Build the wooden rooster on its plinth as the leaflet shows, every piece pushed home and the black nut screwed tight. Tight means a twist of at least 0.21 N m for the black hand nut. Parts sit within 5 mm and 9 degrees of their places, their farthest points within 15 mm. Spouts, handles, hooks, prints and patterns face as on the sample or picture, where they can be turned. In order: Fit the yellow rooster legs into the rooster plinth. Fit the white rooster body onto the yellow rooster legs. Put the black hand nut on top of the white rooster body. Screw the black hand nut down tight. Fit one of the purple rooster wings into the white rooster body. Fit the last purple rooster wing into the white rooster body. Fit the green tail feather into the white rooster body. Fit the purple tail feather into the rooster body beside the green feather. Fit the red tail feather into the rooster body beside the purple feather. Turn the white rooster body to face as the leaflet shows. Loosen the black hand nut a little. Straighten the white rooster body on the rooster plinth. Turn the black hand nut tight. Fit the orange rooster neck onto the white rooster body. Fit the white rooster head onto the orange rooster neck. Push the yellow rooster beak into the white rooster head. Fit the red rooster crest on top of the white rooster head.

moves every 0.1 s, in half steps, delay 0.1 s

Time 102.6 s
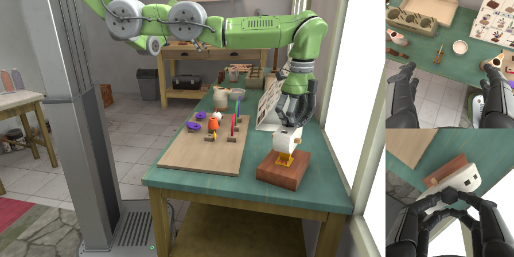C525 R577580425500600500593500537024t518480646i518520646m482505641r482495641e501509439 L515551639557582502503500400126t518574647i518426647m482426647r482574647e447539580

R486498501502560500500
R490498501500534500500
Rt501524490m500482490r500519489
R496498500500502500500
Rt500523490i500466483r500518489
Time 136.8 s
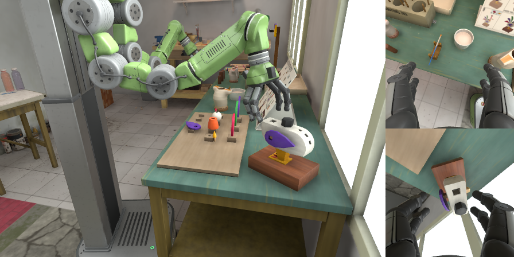C525 R561576436523596481588488547088t519448647i518552646m482551646r482449647e479553450 L515576639557582502503500400126t518574647i518426647m482426647r482574647e447563580

hold
R500500498498500500500
R500500504488490499500
R500502508478480497500
R500508508472476498500
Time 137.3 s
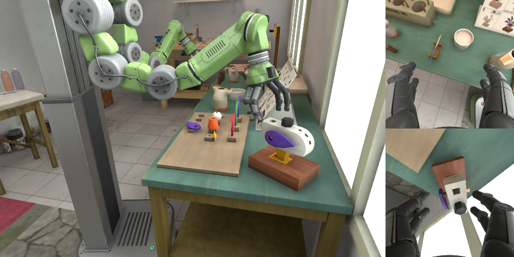C525 R561576436523595478586490550088t519448647i518552646m482551646r482449647e479553451 L515576639557582502503500400126t518574647i518426647m482426647r482574647e447563580

R504514506472478498500
R508524498480484497500
R510528491488490499500
R506520492494494498500
hold
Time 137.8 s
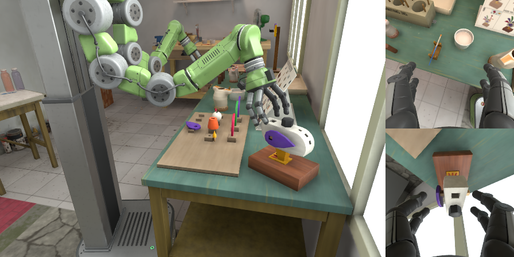C525 R563580436530589465577500564088t519448647i518552646m482551646r482449647e477560455 L515576639557582501503500400126t518574647i518426647m482426647r482574647e447563580

hold
hold
R502510494
R507524488
R511536483
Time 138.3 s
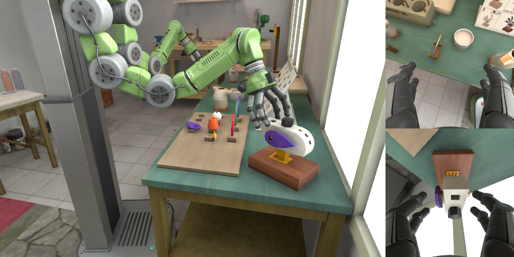C525 R564582435531588464576500565088t519448647i518552646m482551646r482449647e476561455 L515576639557582501503500400126t518574647i518426647m482426647r482574647e447563580

R511540481
R509538483
R507528486
R504516492
hold
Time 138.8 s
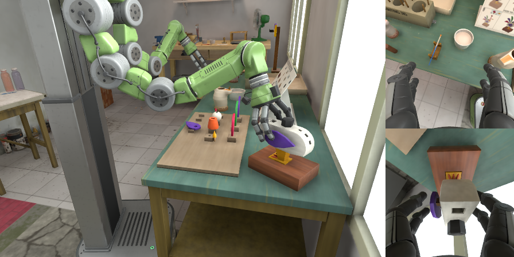C525 R567591432530588464576501565088t519448647i518552646m482551646r482449647e476564453 L515576639557582502503500400126t518574647i518426647m482426647r482574647e447563580

R498500498500502500500
Rt500505500i500497500m500497500r500503500
Rt500511500i500491500m500491500r500509500
Rt500513500i500487500m500487500r500512500
Ri500487500m500487500r500512500
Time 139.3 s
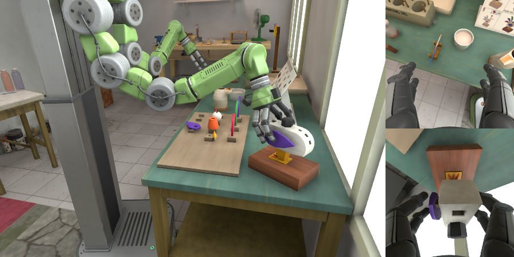C525 R567592431530588464577500564081t519453647i518549646m482549646r482451646e476564453 L515576639557582501503500400126t518574647i518426647m482426647r482574647e447563580

Ri500493500m500493500r500512500
Rt500498500i500490499m500490499r500509499
Rt500514498i500469494m500469494r500529494
Rt500530492i500450483m500451483r500544484
Rt500534490i500448479m500448479r500547480
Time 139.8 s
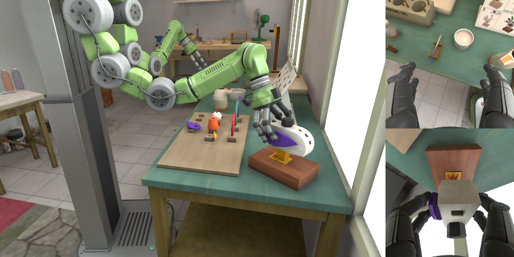C525 R568592432530588464576500564065t519459647i518540646m482540646r482464646e476564453 L515576639557582502503500400126t518574647i518426647m482426647r482574647e447563580

Rt500527491i500455480r500547478
hold
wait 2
R500496500
R502496502
R504496504
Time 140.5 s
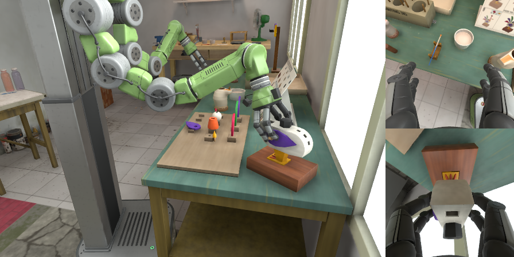C525 R568592431530588463577501564052t519466646i518534646m482534646r482466646e476564453 L515576639557582501503500400126t518574647i518426647m482426647r482574647e447563580

R504498504
R504498504
hold
R502496504
hold
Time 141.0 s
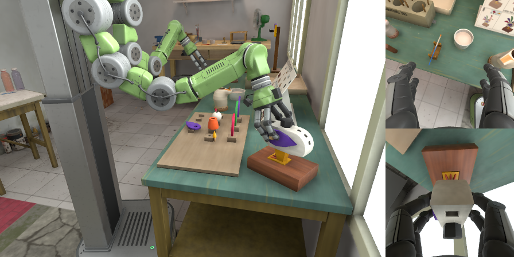C525 R568592432530588463577501564052t519466646i518533646m482533646r482466646e477563454 L515576639557582501503500400126t518574647i518426647m482426647r482574647e447563580

hold
hold
R498496500502492500500
R498496498502484500500
R496496496500474498500e488516493
R494498494500466498500
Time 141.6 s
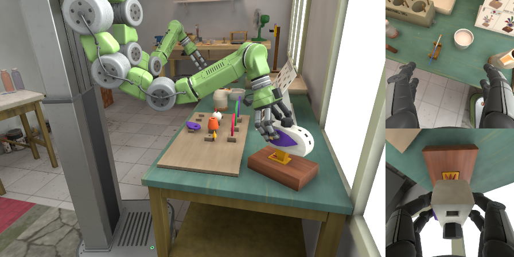C525 R569592432531588465574500568052t519466646i518534646m482533646r482466646e477564453 L515576639557582502503500400126t518574647i518426647m482426647r482574647e447563580

R491496490500462500500
R493496490500462500500
R495496488502460500500
R495496490502460500500
R495496490500460500500
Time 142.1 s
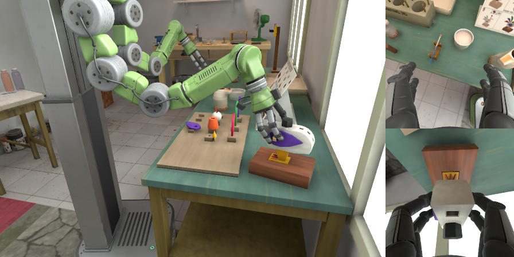C525 R568592431541588477549500587052t519466646i518534646m482533646r482466646e472568450 L515576639557582502503500400126t518574647i518426647m482426647r482574647e447564580

R498498492500460498500
R497498490500460500500
R497496488500460500500
R499496490502460500500
R499496490502460500500
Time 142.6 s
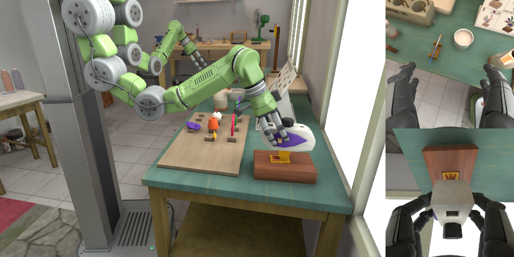C525 R568592429546588492516501599052t519466646i518534646m482533646r482466646e470569446 L515576639557582502503500400126t518574647i518426647m482426647r482574647e447564580

R499496490500460500500
R499496490500460500500
R499496490500460500500
R501496490502462500500
R502496492502462500500
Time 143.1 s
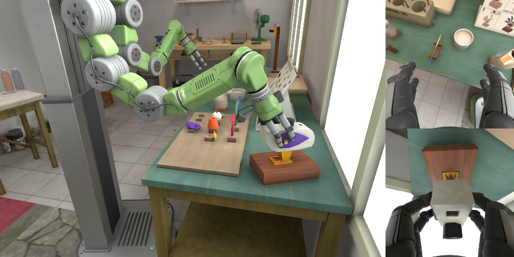C525 R568592427546588508482500598052t519466646i518534646m482533646r482466646e471567441 L515576639557582502503500400126t518574647i518426647m482426647r482574647e447564580

R504496492500460500500
R504496492500460500500
R504496492500460500500
R504496492500460500500
R504496494500460500500
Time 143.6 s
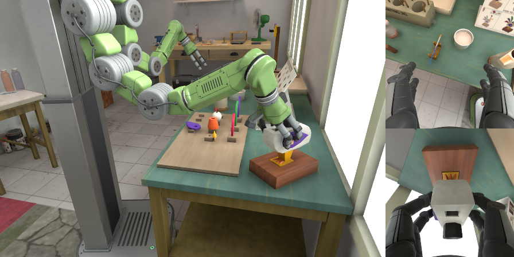C525 R570592425541588523450500586052t519466646i518534646m482533646r482466646e476563436 L515576639557582502503500400126t518574647i518426647m482426647r482574647e447564580

R504496494502460500500
R506496494500462500500
R506496496500462500500
R506496498500460500500
R506496496500460500500
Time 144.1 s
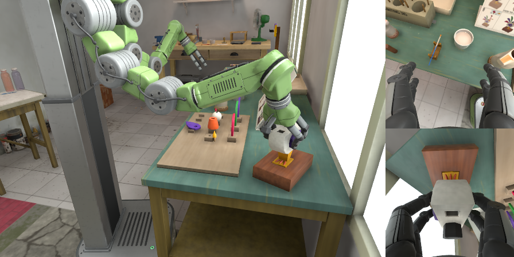C525 R572592424531588536424500565052t519466646i518534646m482533646r482466646e483557430 L515576639557582502503500400126t518574647i518426647m482426647r482574647e447564580

R506496496500460500500
R506496496500462502500
R506498498500464500500
R504496500500470500500
R500496500500478500500
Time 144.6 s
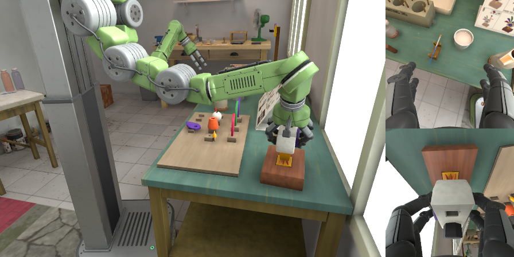C525 R573592423518588543408500538052t519466646i518534646m482533646r482466646e492547426 L515576639557582502503500400126t518574647i518426647m482426647r482574647e447564580

hold
R498496500
hold
hold
hold
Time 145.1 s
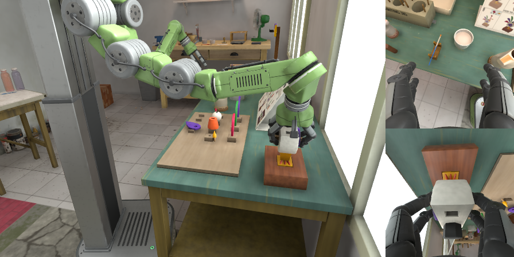C525 R574592423513588545404500527052t519466646i518534646m482533646r482466646e495544425 L515576639557582502503500400126t518574647i518426647m482426647r482574647e447564580

hold
R496496502
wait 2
Rt500520495i500465487m500464487r500537486 L500498492502506500500t500497500i500503500m500503500r500497500
Rt500507499i500487498m500487498r500514498 L503498484506514500500t500492500i500509500m500509500r500491500
Rt500499500i500501500m500500501r500500501 L508500471510522499500t500488500i500512500m500512500r500488500
R498496500t500499500i500501500m500501500r500499500 L512500463512528499500t500489500i500511500m500511500r500489500
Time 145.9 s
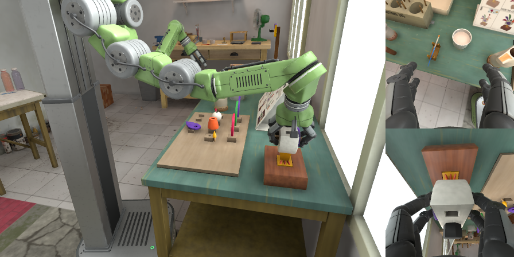C525 R574592423513588545404500526052t519465646i518534646m482534646r482466646e495544425 L515576637557582501498502400125t518571647i518430647m482430647r482570647e447564579

Rt500499500i500502500m500501500r500499500 L514500459514532499500t500492500i500511500m500511500r500489500
R498494498t500498500i500501500m500501500r500499500 L516498457516532499500t500494500i500511500m500511500r500489500
R494482492t500495500i500505500m500505500r500495500 L516500455516534497500t500495500i500511500m500511500r500489500
R491464482t500492500i500509500m500509500r500492500 L514500455514534497500t500495500i500511500m500511500r500489500
R486450473t500494500i500507500r500493500 L514498455514536499500t500493500i500511500m500511500r500489500
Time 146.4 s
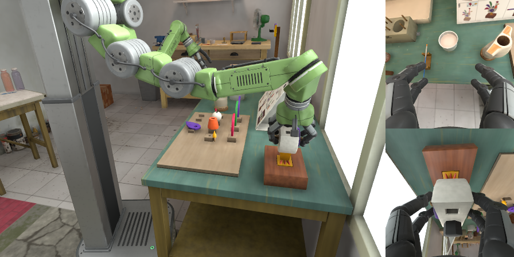C525 R574590423513588545404500526060t519462646i518537646m482537647r482463646e495543425 L519576626557582496471515406093t518556647i518447647m482447647r482553647e447566575

R480442465498502500500m500504500r500496500 L513498453516536499500t500492500i500504500m500504500r500496500
R463446454496504496500t500499501 L513498453516534497500t500491500i500505500m500505500r500495500
R445454445491508490500t500504501i500497501m500497500r500503500e455522486 L512500455516534497500t500491500
R429462438489512489500t500509500i500491500m500491500r500509500e441538489 L510498455514536497500t500499500i500507500m500507500r500493500
R418466434487516487500t500512500i500488500m500488500r500512500 L510498455514536497500t500487498i500526495m500526495r500474495
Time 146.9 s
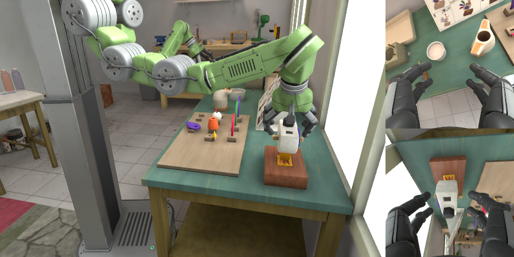C525 R567578412517589542405505530071t519456647i518544646m482544647r482457646e490542421 L524576614556582490444529422072t518545647i518457647m482457647r482543647e447567571

R414468431487516487500t500510500i500489500m500488500r500511500 L510500455516536497500t500499500i500501500m500501500r500499500
R414470431487516487500t500509499i500487498m500486498r500514498 L510500455516536497500t500498500i500495500m500495500r500506500
R414470431485516487500t500501500i500499500m500499500r500501500 L510498455514536497500
R414472431485516485500t500505499i500493499m500493499r500507499 L510498455514534497500t500501500i500493500m500493500
R414470431487516485500t500499501i500502501m500502501r500497501 L508500456516534497500r500502500e506510492
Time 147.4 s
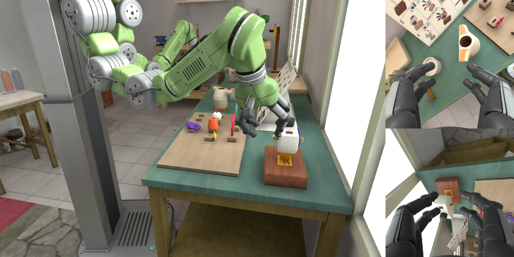C525 R546569394534590527412521542041t519471646i518528646m482528646r482473646e472550419 L526576602554583483423539449063t518540647i518462646m482462646r482539646e448568568

R414470431487516487500 L506500456516536497500
R414472431485516487500r500497501 L506498456514536495500
R414470431485516487500m500502500 L506498456514536495500
R416472432487516487500 L504500456514534495500
R422472436487516487500 L504498458514534495500
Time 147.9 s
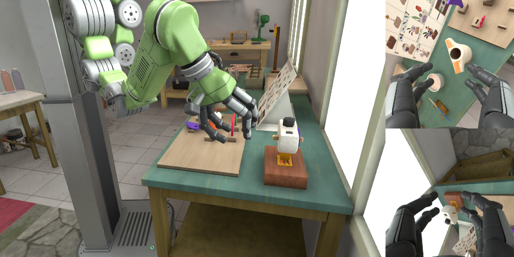C525 R525562375549587509423539550044t519470647i518530646m482529647r482470647e457555418 L528576590550584478414547481066t518541647i518459646m482459646r482541646e448569566

R437480451489512489500 L502498458514536495500
R456486466492508492500 L502500458514536495500
R477492483e492506496 L500500456514536495500e493490484
L500500458514536495500e491488484
L498500458514536495500
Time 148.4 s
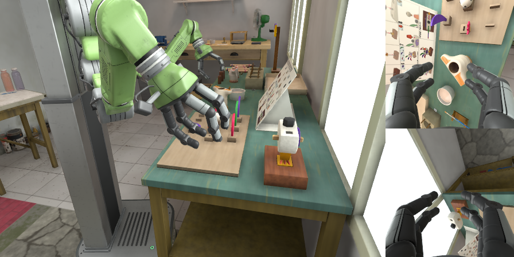C525 R511557363557582497432549554044t519470647i518530646m482530646r482470647e449558415 L529576578546585474415551516066t518541647i518459646m482459646r482541646e448569562

L496500458512534493500
L494498458512536493500
L494498458512536493500
L494500458512536493500
L492502458512536493500
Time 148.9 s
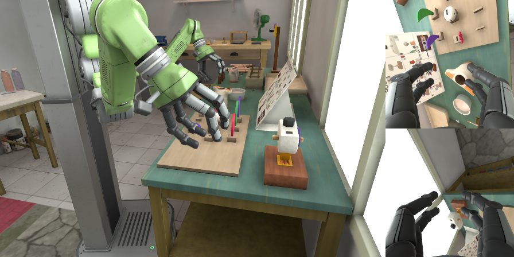C525 R511557363557582497431549554044t519470647i518530646m482530646r482470647e449558415 L528576567542586470429551548066t518541647i518459646m482459646r482541646e447569559

L490502458512536493500
L490502460512536493500
L490504462512536493500
L488504461512536491500
L488506461512536491500
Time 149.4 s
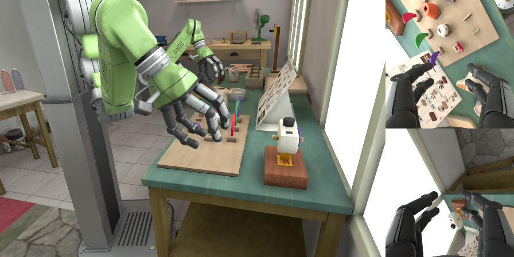C525 R511557363557582497431549554044t519470647i518530646m482530646r482470647e449558415 L526577556537587467452548573066t518541647i518459646m482459646r482541646e446569557

L486506463510536491500
L486508465510536493500
L486510465510536493500
L486510463510536491500
L484510465510536491500
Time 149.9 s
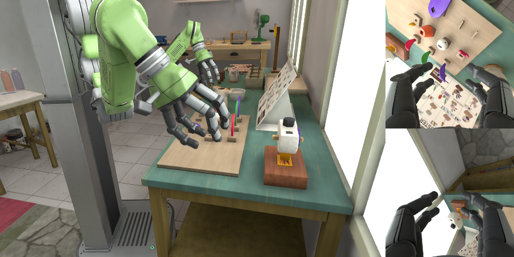C525 R511557363557582497431549554044t519470647i518530646m482530646r482470647e449558415 L523579545532588465482542589066t518541647i518459646m482459646r482541646e444571555

L482512465510536491500
L482514465510536491500
L482514467510536491500
L482514471510534491500
L487510481506522494500
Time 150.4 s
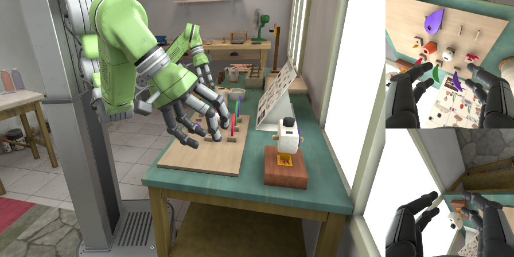C525 R511557363557582497431549554044t519470647i518530646m482530646r482470647e449558415 L519582536527589464515534593066t518541647i518459646m482459646r482541646e442574553

hold
hold
hold
hold
hold
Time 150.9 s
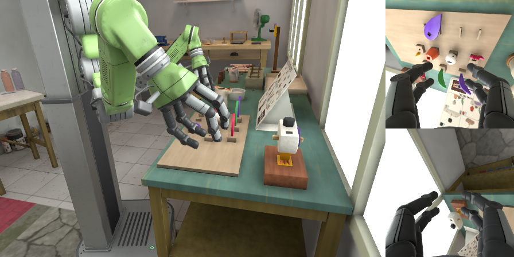C525 R511557363557582497431549554044t519470647i518530646m482530646r482470647e449558415 L518583533526589463525531592066t518541647i518459646m482459646r482541646e441575552

L498500504
R498498504 L498500506
hold
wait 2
L491506488504514498500
L485514475508530494500e488502497
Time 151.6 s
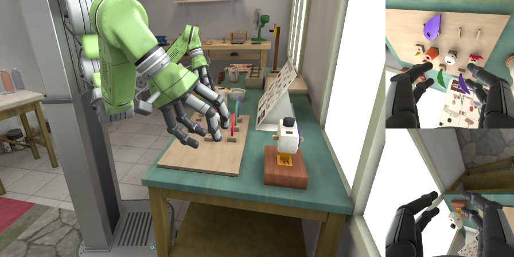C525 R511557364557582497431549554044t519470647i518530646m482530646r482470647e449558415 L518584534526589463525531592066t518541647i518459646m482459646r482541646e441575552

L478518467510536491500e482502495
L478518467507536490500e478500497
L476520469507536490500e478500497
R498498502 L476522471508538492500e478500499
L476522471508538492500e480502499
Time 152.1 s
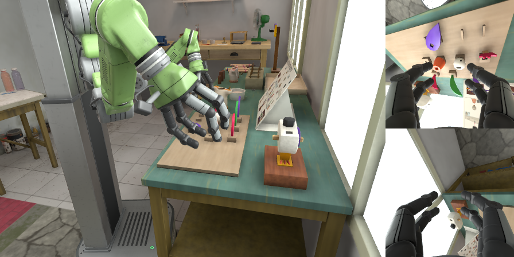C525 R511557363557582497431549554044t519470647i518530646m482530646r482470647e449557416 L513588526522590463553521582066t518541647i518459646m482459646r482541646e436575552

L476522471507536490500e484506501
L476524471507536490500e484510501
L474524471508536492500
L474524471508536492500
L474528471507536490500
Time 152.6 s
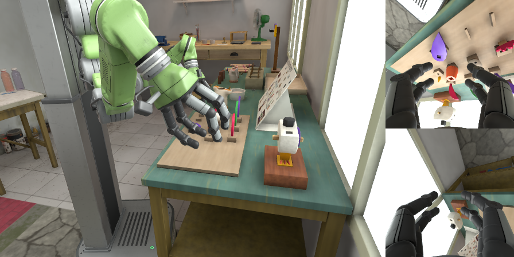C525 R511557363557582497431549554044t519470647i518530646m482530646r482470647e449558415 L507595518516592464578510561066t518541647i518459646m482459646r482541646e432577552

L476534469505536490500
L478538469506534492500
L487538475504524494500
L493538480502514496500
L497522490502506498500
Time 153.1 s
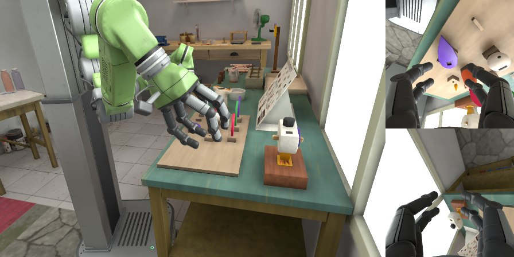C525 R511557363557582497431549554044t519470647i518530646m482530646r482470647e449558415 L502604510513593465593501536066t518541647i518459646m482459646r482541646e428581553

hold
L498500502
hold
hold
L500512494498500500500
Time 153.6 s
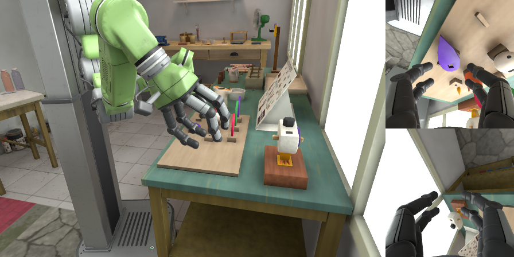C525 R511557363557582497431549554044t519470647i518530646m482530646r482470647e449558415 L502607508513593465594500533066t518541647i518459646m482459646r482541646e428581553

L501528486t500497500i500503500m500503500r500497500
L503536484t500492500i500508500m500508500r500492500
L503532486t500488500i500512500m500512500r500488500
L502520494t500488500i500512500m500512500r500488500
Lt500490500i500511500m500511500r500489500
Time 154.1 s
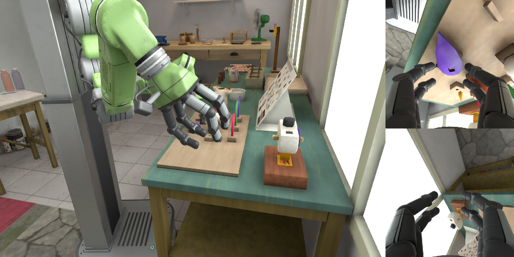C525 R511557363557582497431549554044t519470647i518530646m482530646r482470647e449558415 L502613505512593465594500533053t518534647i518465646m482465646r482535647e428583553

L498500502500500500500t500496499i500507499m500504499r500495499
Lt500490497i500517496m500511497r500489497
Lt500483494i500526492m500518493r500482493
Lm500517494r500483494
Lt500479494i500530491m500515495r500485495
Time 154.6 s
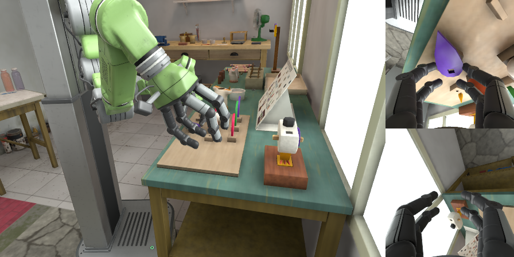C525 R511557363557582497431549554044t519470647i518530646m482530646r482470647e449558415 L503614504512593465594500533046t518530647i518468646m482481644r482519644e428583553

L498500502m500507498r500493498
hold
hold
L498488502
L498476502
L498470502
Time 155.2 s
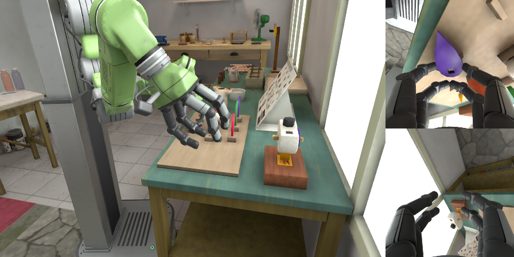C525 R511557363557582497431549554044t519470647i518530646m482530646r482470647e449558415 L503614504512593465594500533046t518530646i518468646m482493640r482507640e428583553

L498472502
L498482502
hold
hold
L498484502
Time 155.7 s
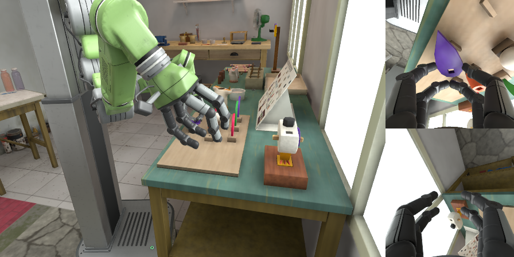C525 R511557363557582497431549554044t519470647i518530646m482530646r482470647e449558415 L503608504512593465594500533046t518530646i518468646m482493640r482507640e429582552

L498466502
L498448502
L498438502
L498444502
L498458502
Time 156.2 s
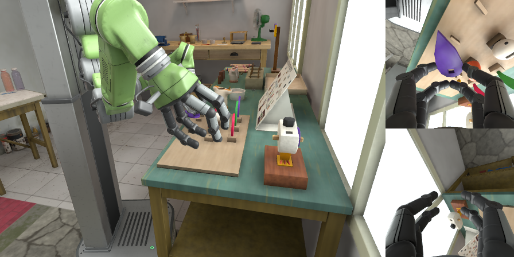C525 R511557363557582497431549554044t519470647i518530646m482530646r482470647e449558415 L503599505512593465594500533046t518530646i518468646m482493640r482507640e433579551

L498476502
hold
hold
hold
B501502495
B505507482
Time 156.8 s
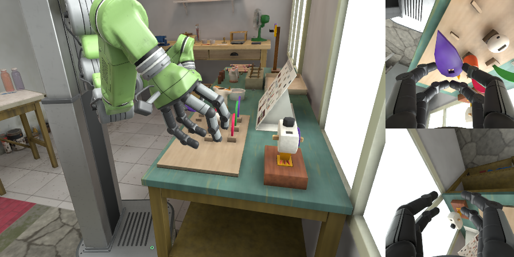C525 R511557363557582497431549554044t519470647i518530646m482530646r482470647e449558415 L503593505512593465594500533046t518530646i518468646m482493640r482507640e434577550

B511514464
B516521448
B518524439
B518524439
B516521447
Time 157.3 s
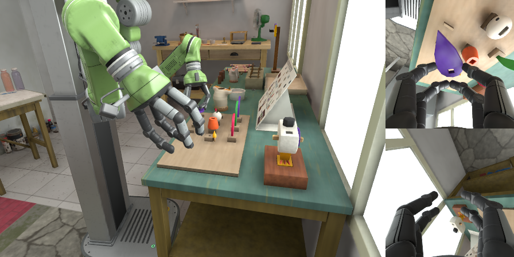C525 R497557358556582490439549562044t519470647i518530646m482530646r482470647e443558419 L508593499507593463598500520046t518530646i518468646m482493640r482507640e447577554

B512516460
B506508479
hold
hold
hold
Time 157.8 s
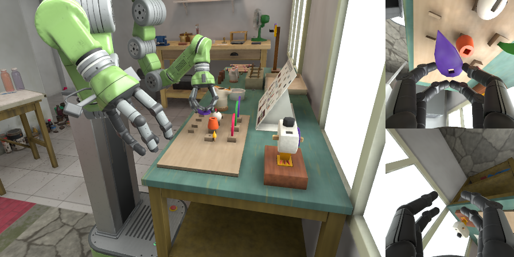C525 R485557356554582483447549569044t519470647i518530646m482530646r482470647e438558422 L513594495503593463600500508046t518530646i518468646m482493640r482507640e458577556

hold
hold
hold
hold
hold
